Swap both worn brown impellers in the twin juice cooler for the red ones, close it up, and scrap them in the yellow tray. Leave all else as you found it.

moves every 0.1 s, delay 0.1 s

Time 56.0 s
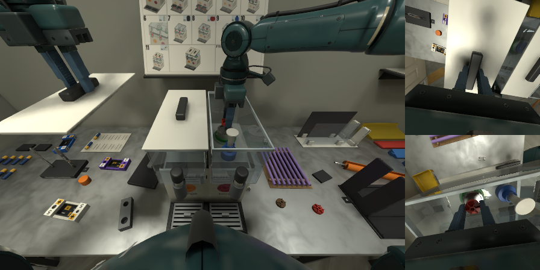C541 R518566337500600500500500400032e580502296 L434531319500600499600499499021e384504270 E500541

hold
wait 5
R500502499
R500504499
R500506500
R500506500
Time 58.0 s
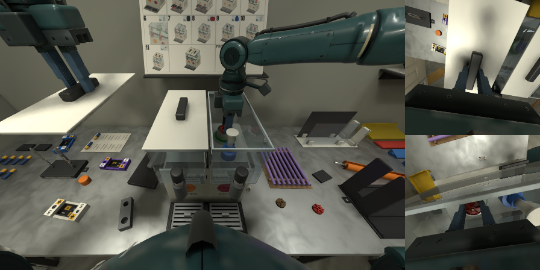C541 R518572337500600500500500400032e581505297 L434531319501600499600499499021e384504270 E500541

hold
hold
R500494499
R500482499
R500469500
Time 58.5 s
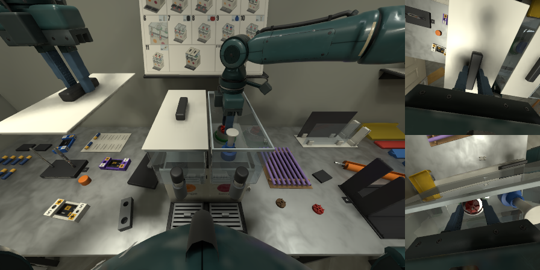C541 R518570336500600500500500400043e581504297 L434531319501600499600499499021e384504270 E500541

R499461500e497485492
R499463498500500500517e496484492
R499470496e498488493
R500482490e502492493
R500492481e507493492
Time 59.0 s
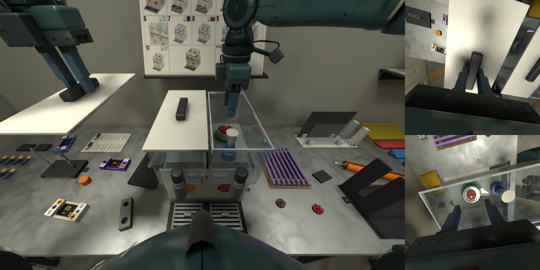C541 R518552335500600500500500400060e580498293 L434531319501600499600499499021e384504270 E500541

R500496471e511493489
R500499461e514492487
R500500462e513493487
R501500469e510494490 L500499500501500500500
R500500480 L500500500
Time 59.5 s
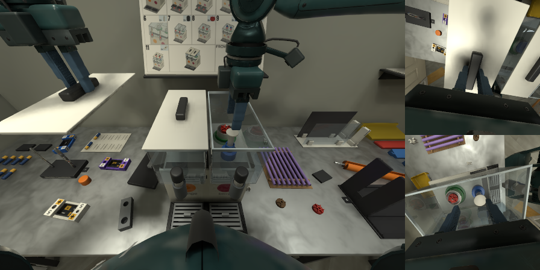C541 R518550318500600500500500400060e586493287 L434531319501600500600499499021e384504270 E500541

R500500492
hold
hold
R500500500
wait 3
R499512501
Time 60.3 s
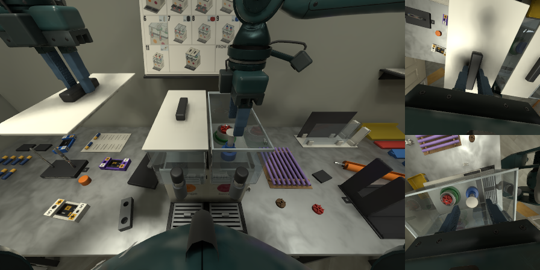C541 R518551314500600500500500400060e587493285 L434531319501600500600499499021e384504270 E500541

R499526501
R500537501
R500541500
R500537499500500501500e499511508
R500530500e499508506
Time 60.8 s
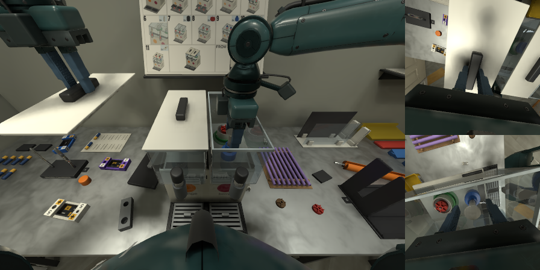C541 R517565314500600500500500400060e587498290 L434531319501600500600499499021e384504270 E500541

R500521500
R500513500
R500506500
hold
hold
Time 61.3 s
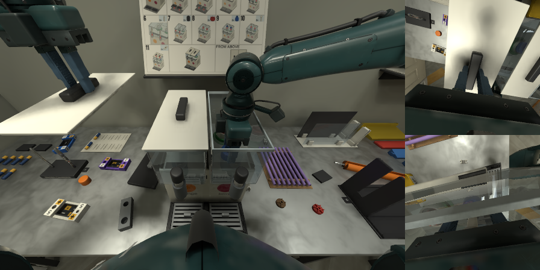C541 R517576314500600500500500400060e587501292 L434531319501600500600499499021e384504270 E500541

R500500500500500500460
R500500500500500500460
R500500500500500500460
R500499500500500500460
R500499500500500500490
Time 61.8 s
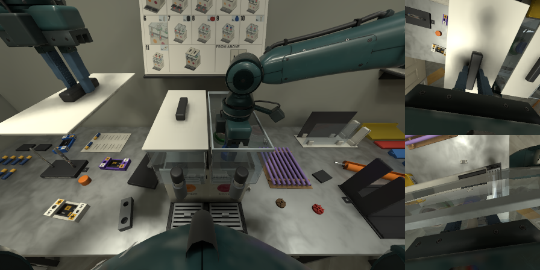C541 R517576314500600500500500400045e587501292 L434531319501600500600499499021e384504270 E500541

R500500500500500500490
R500499500500500500490
R500494500
R500487500
R500478500
R500471501
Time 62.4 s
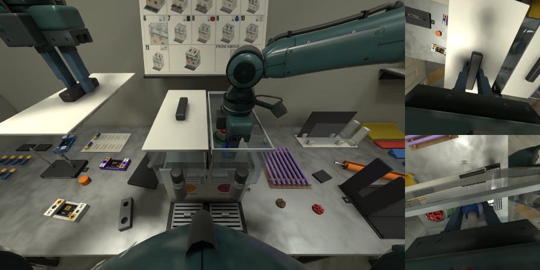C541 R517572314500600500500500400044e587500291 L434531319501600500600499499021e384504270 E500541

R500473508
R500481516
R500490529
R500496539e487504509
R501500540
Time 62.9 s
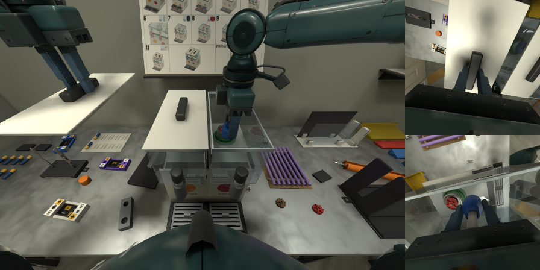C541 R517561324500600499500499400044e586498291 L434531319500600500600500499021e384504270 E500541

R501503533 L500499500
R500508520
R500512509
R500509503
R500503500
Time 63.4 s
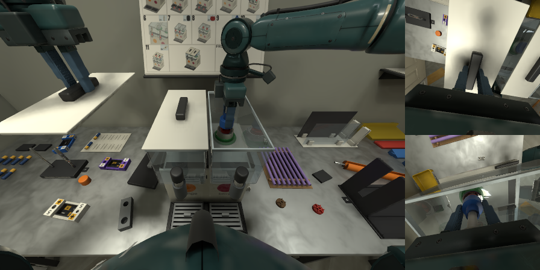C541 R517565337500600500500500400044e581502296 L434531319501600500600499499021e384504270 E500541

hold
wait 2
R500502500
R500504500
R500505500
R500505500
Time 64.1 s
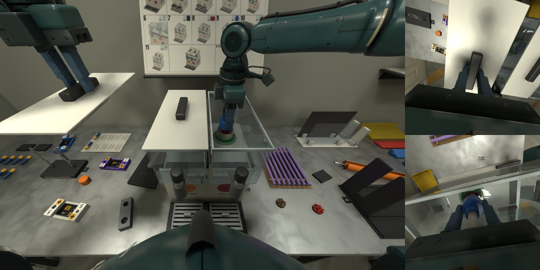C541 R517566336500600500500500400044e581503296 L434531319501600500600499499021e384504270 E500541

R501505500
R501504500
R500504500
R500504500
R500504500
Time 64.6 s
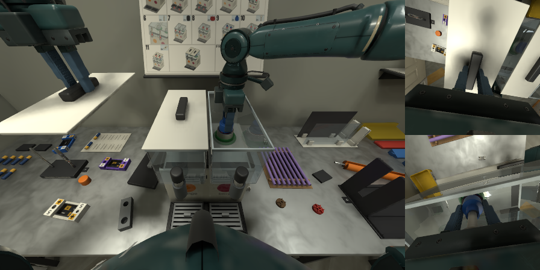C541 R517568336500600500500500400044e581504297 L434531319501600500600499499021e384504270 E500541

R500504500
R500503500
hold
hold
R500500500500500500516
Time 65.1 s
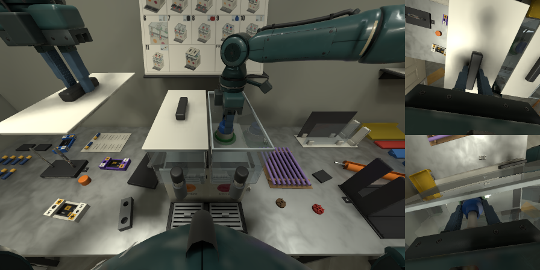C541 R517570337500600500500500400044e581504297 L434531319501600500600499499021e384504270 E500541

hold
hold
hold
R500498499
R500487499
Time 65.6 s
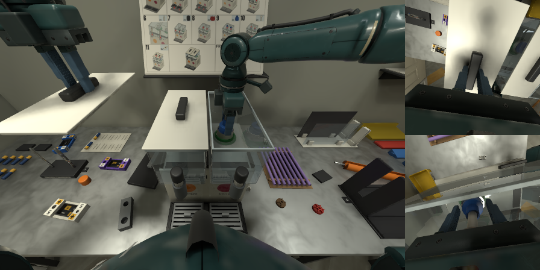C541 R517570337500600500500500400060e581504297 L434531319501600500600499499021e384504270 E500541

R500473500e497487494
R500461500
R500453499 L502500500
R500451500 L511500501
R500452500 L523499501
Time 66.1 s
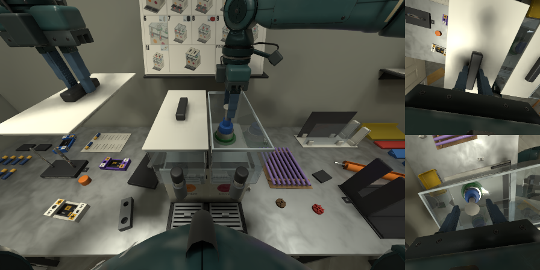C541 R518551336500600500500500400060e580498294 L435531320501600500600499500021e384504270 E500541

R504460499e494485491 L537499502e520486514
R510469498500500500503 L547500503e527483517
R521481496 L551500503e532484520
R531490494 L552500503e535486520
R540496492 L552499503e536487519
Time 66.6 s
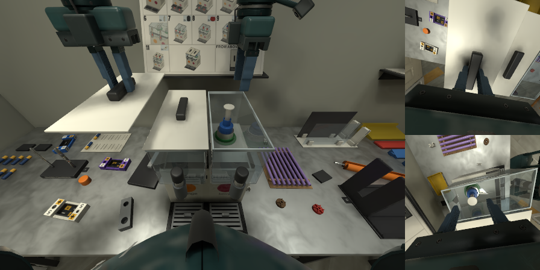C541 R524534335500600500500500400063e580492288 L458531321500600500600500499021e396497279 E500541

R546498490 L552499503e539489518
R549499490 L552500504e541491517
R550500490 L551500504e543492515
R549500490 L551500503e545494513
R549499490 L552500503e547496511
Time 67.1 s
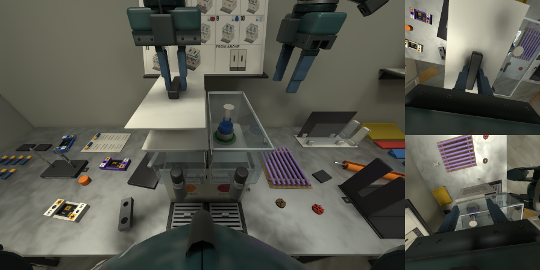C541 R550533330500600500500500400063e600495279 L487531323500600500600500499021e419491288 E500541

R548499490499500500500 L551500503e548498508
R545499490 L549500503e548500505
R535499492 L543502503e543503504
R524499495 L534506503e534505504
R511500498 L520514502e518506504
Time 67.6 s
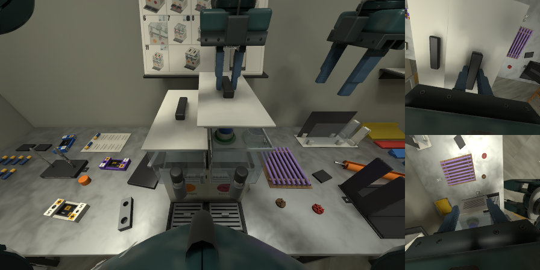C541 R573532325499600500500500400063e614502268 L513532325500600501600500499021e444491292 E500541

L509522501e505507505
L502522501e499506505
L500517500499500500500
L500511500
L500509500
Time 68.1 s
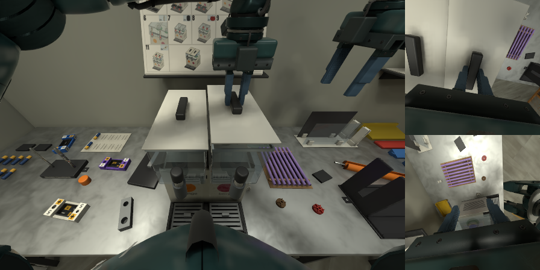C541 R575532325500600500500500400063e615503267 L518542325500600500600500499021e449494295 E500541

L500508500
L500508500
hold
hold
hold
L500501500500500500519
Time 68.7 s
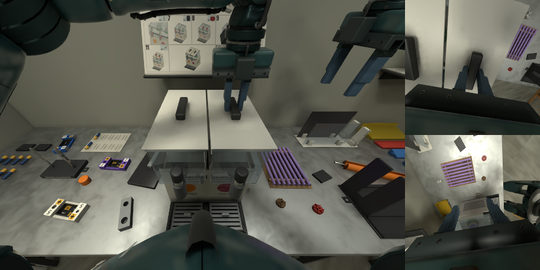C541 R575532325500600500500500400063e615503267 L518546325500600500600500499021e448496296 E500541

hold
hold
hold
L499492500
L499479500
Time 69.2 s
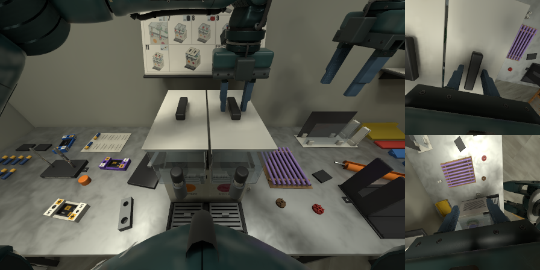C541 R575532325500600500500500400063e615503267 L518546325500600500600500499040e448496296 E500541

L495472499500500500506
L488475499
L477482500
R500500500 L464491500e467492495
L455497499
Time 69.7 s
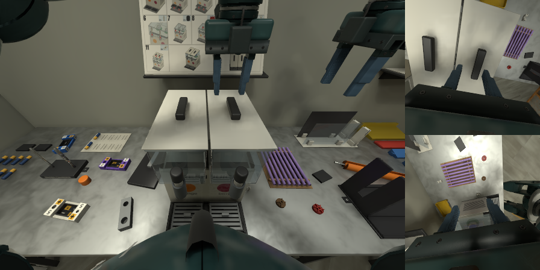C541 R575532325500600500500500400063e615503267 L512534325500600500600500499046e444492294 E500541

L450498498
L454499499500499500500
L463500499
L478500499
L491500500
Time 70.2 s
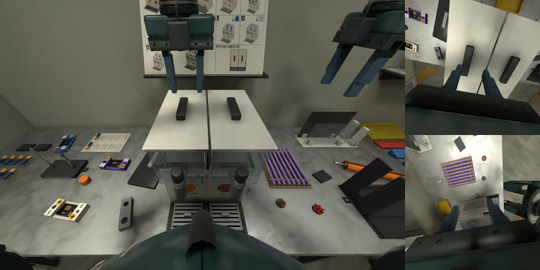C541 R575532325500600500500500400063e615503267 L488533325501600500600499500046e422492290 E500541

hold
hold
L500500500
hold
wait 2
L500510501e499500500
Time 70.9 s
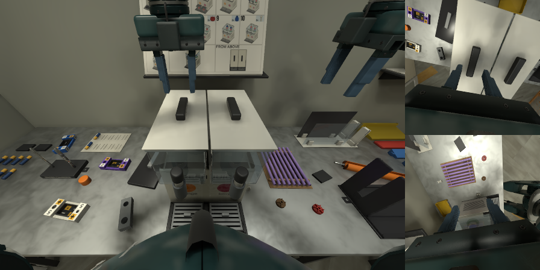C541 R575532325500600500500500400063e615503267 L485533324500600500600500500046e420493290 E500541

L500519502500501501500
L499520501
L499518501
L500516500
L500515500
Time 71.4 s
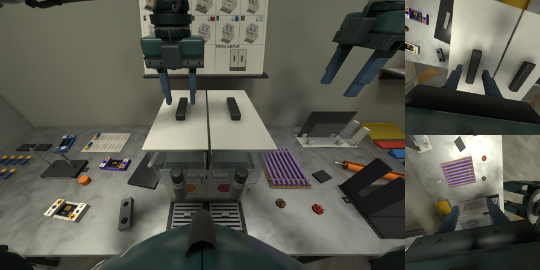C541 R575532325500600500500500400063e615503267 L485542325499600500600501499046e418495291 E500541

L500509500
hold
L500500500
L500500500500500500460
L500500500500500500460
L500500500500500500460
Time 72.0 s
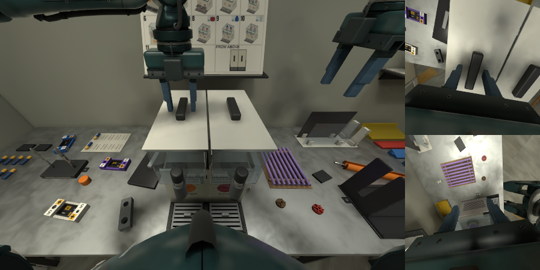C541 R575532325500600500500500400063e615503267 L485546325499600500600501499046e418496292 E500541

L500500500500500500462
hold
hold
hold
hold
R490500502 L500493500
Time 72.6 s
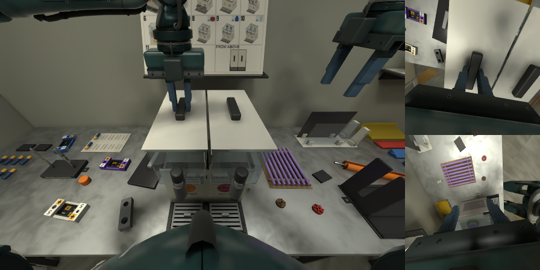C541 R575532325500600500500500400063e615503267 L485546325500600500600500499021e418496292 E500541

R477500503 L500485500
R464500505 L499475500
R455500506 L497469500e504488492
R450500507 L491473499
R449500507e469485519 L482482498
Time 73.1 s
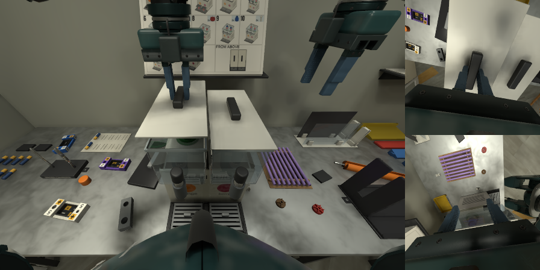C541 R561532327500600499500499400063e608499273 L485536325500600500600500499021e419493290 E500541

R449501507 L468491497
R449500507501500500500 L455497496
R449500507 L449500495e459508482
R449501508 L447500495e460509479
R450501507 L447500495e463513479
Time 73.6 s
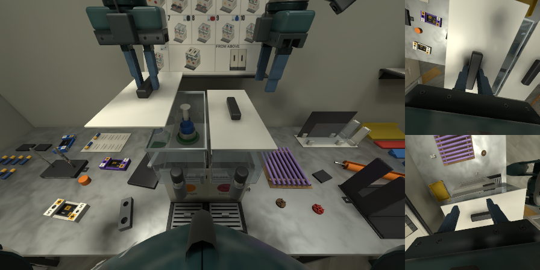C541 R532532331500600500500500400063e589492284 L466531323500600500600500499021e404495283 E500541

R450501507 L447500495e465515479
R450500507 L448499495e468516478
R450500507 L451499495500500500500e473515479
R450501507 L460500496e480512482
R452501507501500500500 L472500498e488505486
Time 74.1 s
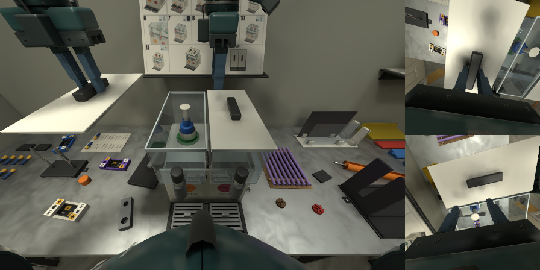C541 R504533335500600499500499400063e565491292 L437531320500600500600500499021e385503271 E500541

R462505506 L487499499
R474510504
R487516502 L501499500
R495518501
R500511501
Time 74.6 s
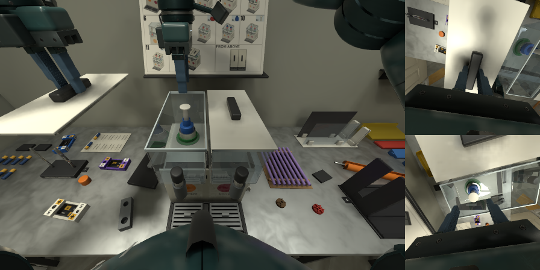C541 R486537337500600500500500400063e547495295 L429531319500600500600500499021e382504267 E500541

R501504500
hold
R500500500
hold
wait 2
R499514499e502501501
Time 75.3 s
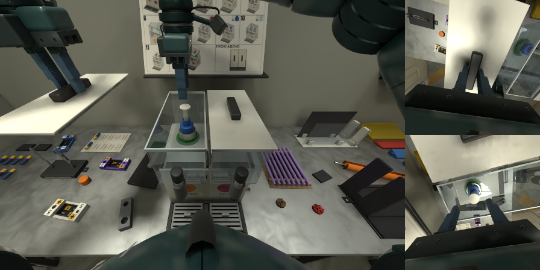C541 R486540337500600500500500400063e548496296 L429531319500600500600500499021e382504267 E500541

R499529498e505505504
R500541498e507510508
R500546499
R500543500
R500536500 L500500500
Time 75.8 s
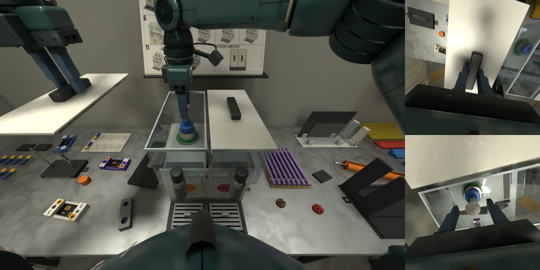C541 R485557336500600500500500400063e551500299 L429531319500600500600500499021e382504267 E500541

R500526500500500500500
R500517500
R500508500
hold
hold
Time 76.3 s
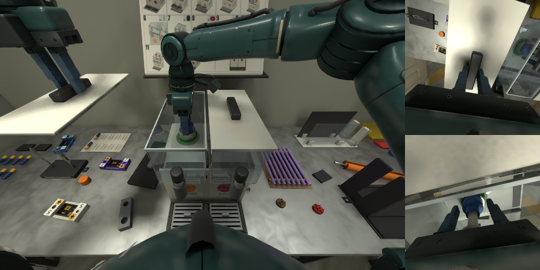C541 R485570336500600500500500400063e552505302 L429531319500600500600500499021e382504267 E500541

R500499500500500500460
R500500500500500500460
R500500499500500500460
R500500499500500500460
R500499500500500500460
R500500500500500500490
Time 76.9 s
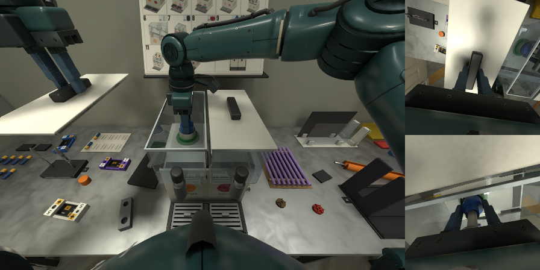C541 R485570336500600500500500400045e552505302 L429531319500600500600500499021e382504267 E500541

R500499500500500500490
R500493500500500500490
R500486500e498492496
R500482498
R500481495
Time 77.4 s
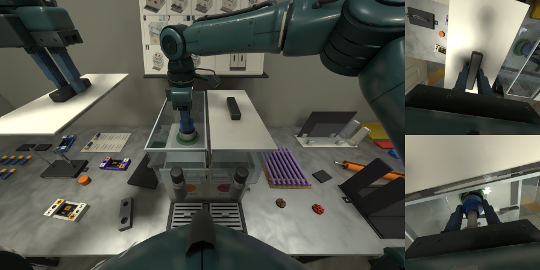C541 R485566336500600500500500400044e551503301 L429531319500600500600500499021e382504267 E500541

R500486488
R500494479
R500498468
R500500460e511485490
R500504464
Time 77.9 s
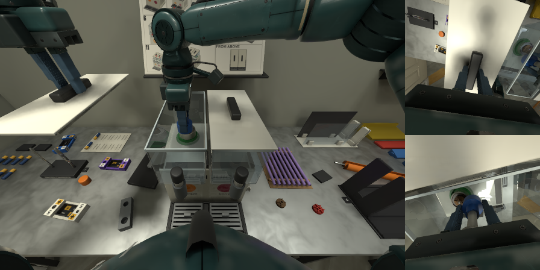C541 R485561325500600500500500400044e555498298 L429531319500600500600500499021e382504267 E500541

R500509473
R500519484
R500526493
R500525497
R500519499
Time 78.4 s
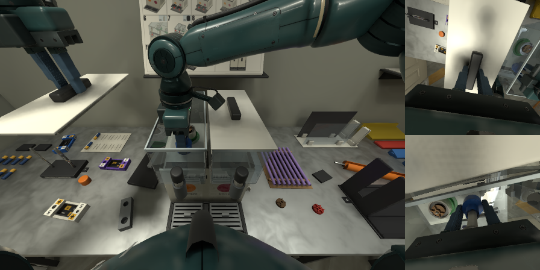C541 R485570314500600500500500400044e557496297 L429531319500600500600500499021e382504267 E500541

R500513500
R501509500
R500505500
hold
R500500500
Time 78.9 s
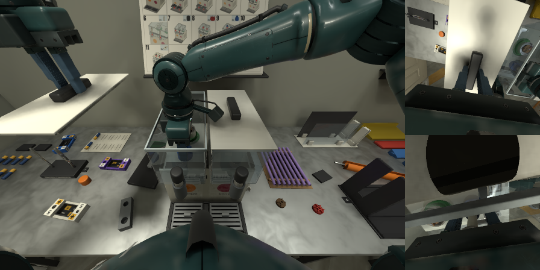C541 R485576314500600500500500400044e556499299 L429531319500600500600500499021e382504267 E500541

hold
R500500500500500500516
hold
hold
hold
R500498500
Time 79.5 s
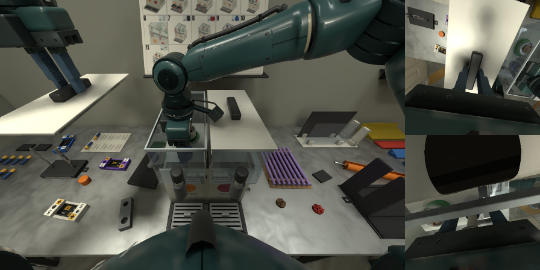C541 R485576314500600500500500400060e556499299 L429531319500600500600500499021e382504267 E500541

R500485500e501491495
R500470500
R500458499
R500452500500500500483
R500460503
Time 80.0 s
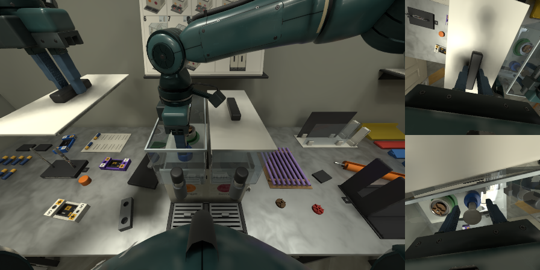C541 R485564314500600500500500400060e557495296 L429532319500600500600500499021e382505267 E500541

R500473507
R500485519
R500494531e490506504
R500499540e487510507
R500501542e485514509
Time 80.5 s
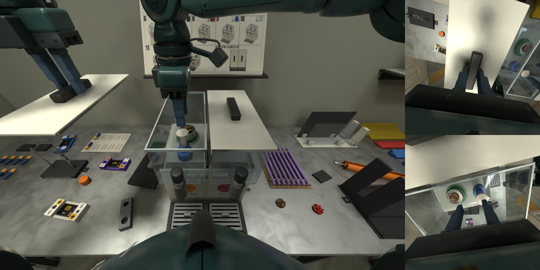C541 R485550322500600500500500400043e555493294 L429531319500600500600500499021e382504267 E500541

R500507531e489513508
R500516518
R500529508
R500540503
R501538501
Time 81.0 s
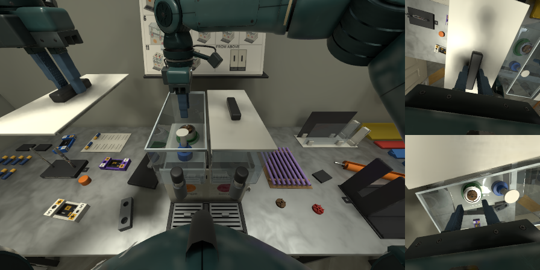C541 R485558336500600500500500400043e551500299 L429531319500600500600500499021e382504267 E500541

R501529500e502508504
R500519499
R499511499
R500505500
hold
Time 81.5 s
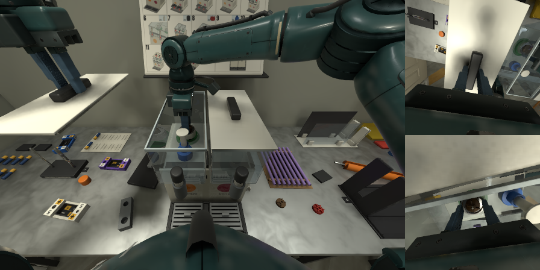C541 R485572336500600500500500400043e551505302 L429531319500600500600500499021e382504267 E500541

R500501500500500500460
R500501500500500500460
R500501501500500500460
hold
hold
